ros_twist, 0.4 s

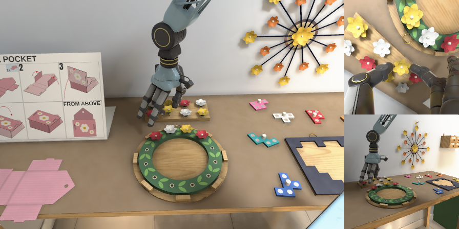R 733 57 62, 0 3 -100, -15 99 3, 39, tips 0 -32 176, 30 110 168, 0 30 178, -30 110 168. Camera 162 425 593, 64 -43 -64, -56 -83 -1

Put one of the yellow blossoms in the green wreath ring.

twist: {linear: {x: -0.099, y: 0.152, z: 0.057}, angular: {x: -0.01, y: 0.00, z: -0.50}}
gripper: {position: 0.024}
thumb: {thumb_x: 0.000, thumb_y: 0.000, thumb_z: 0.000}
index: {index_x: 0.000, index_y: -0.021, index_z: 0.013}
middle: {middle_x: 0.000, middle_y: 0.000, middle_z: 0.000}
ring: {ring_x: 0.000, ring_y: -0.005, ring_z: 0.005}
